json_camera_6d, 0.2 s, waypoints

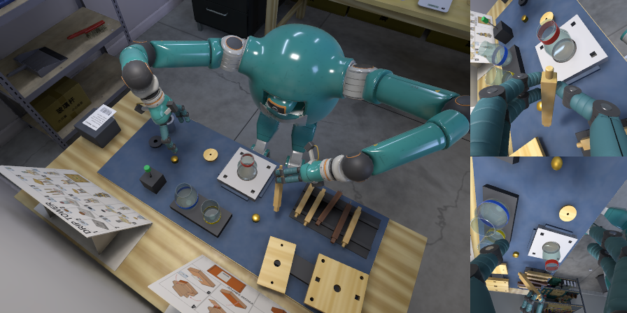R -173 -72 890, 28 54 79, 15 -84 52, 100, tips 0 -59 145, 12 58 147, -12 58 147. L 142 56 877, -68 13 72, 71 -13 69, 11, tips 0 15 145, 12 -14 146, -12 -14 146. Base. Camera 943, -3 -53 -85
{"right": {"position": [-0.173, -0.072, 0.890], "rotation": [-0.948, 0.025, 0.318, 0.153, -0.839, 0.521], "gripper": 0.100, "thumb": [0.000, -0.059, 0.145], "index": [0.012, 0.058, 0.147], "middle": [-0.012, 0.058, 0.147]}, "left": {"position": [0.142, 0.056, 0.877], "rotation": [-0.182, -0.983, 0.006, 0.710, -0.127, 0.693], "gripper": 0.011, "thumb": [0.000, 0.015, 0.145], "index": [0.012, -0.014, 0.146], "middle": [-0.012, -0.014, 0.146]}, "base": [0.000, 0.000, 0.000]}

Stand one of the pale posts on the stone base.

{"right": {"position": [-0.172, -0.072, 0.889], "rotation": [-0.950, 0.026, 0.312, 0.148, -0.840, 0.522], "gripper": 0.100, "thumb": [0.000, -0.059, 0.145], "index": [0.012, 0.058, 0.147], "middle": [-0.012, 0.058, 0.147]}, "left": {"position": [0.095, 0.037, 0.879], "rotation": [-0.232, -0.952, -0.201, 0.652, -0.306, 0.694], "gripper": 0.001, "thumb": [0.000, -0.015, 0.128], "index": [0.012, 0.009, 0.135], "middle": [-0.012, 0.009, 0.135]}, "base": [0.000, 0.000, 0.000]}
